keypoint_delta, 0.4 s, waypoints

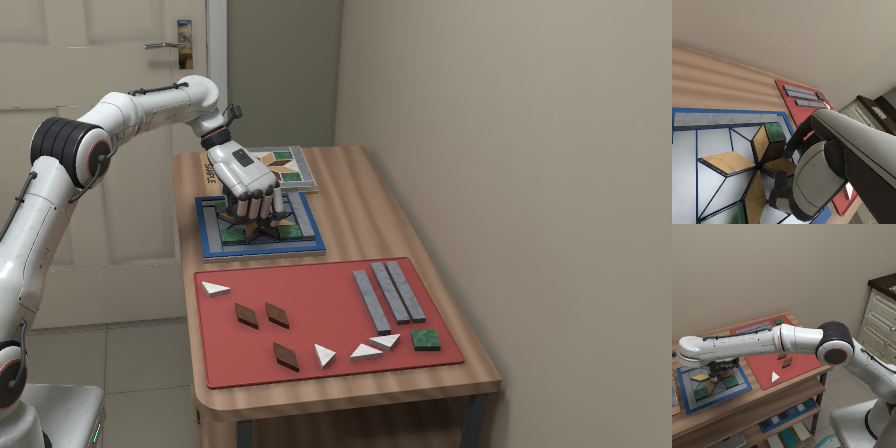R -123 860 1444, 0 100 0, 84 0 -54, 13, tips 24 42 155, 25 89 157, 9 64 89, -14 60 80, -31 60 73. Base. Camera 891, 3 50 86, 100 -6 0

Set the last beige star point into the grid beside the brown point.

R499508500512500494490500508t500508497i501493497m500500500r500500500l501500500
